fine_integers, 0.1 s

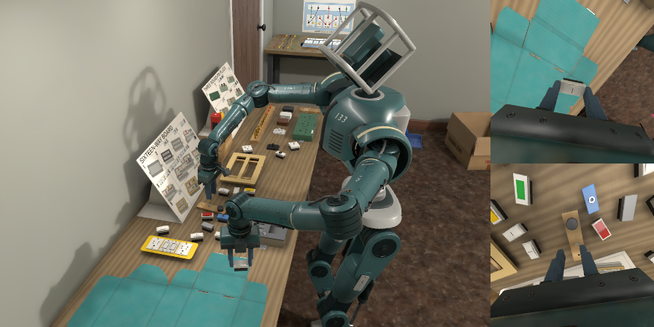R 546 -130 75, 0 -1 -100, 45 89 -1, 29. L 447 309 140, 0 0 -100, -100 0 0, 44. Base. Camera 467 1213 1047, -4 -85 -53, -100 5 -2
54555,-13011,7543,7252,30497,-145,2885,44726,30853,14033,22202,-22190,2,4374,0,0,0

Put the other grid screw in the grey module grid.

54955,-12756,6644,7241,30501,-142,2385,44721,30851,14043,22203,-22190,1,3001,0,0,0
